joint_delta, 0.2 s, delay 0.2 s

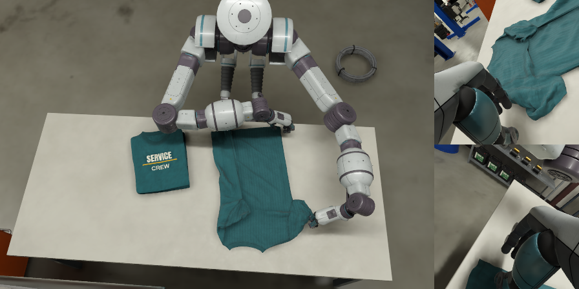R joints 123 20 -85 122 80 -58 14, 481 213 871, 0 0 -100, -1 100 0, 35, tips 22 30 153, 30 85 154, 6 86 154. L joints 117 37 -59 39 100 -88 -69, 954 403 883, 0 0 -100, -34 94 1, 35, tips 22 -30 153, 30 -86 155, 6 -86 155. Torso joints 277. Base. Camera 1399 15 2638, -41 -6 -91, -8 100 -3

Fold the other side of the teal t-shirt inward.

R498498500500497500502502t500499500i500502500m500501500 L495501503512501503506507t500505500i500496500m500495500 B500500500
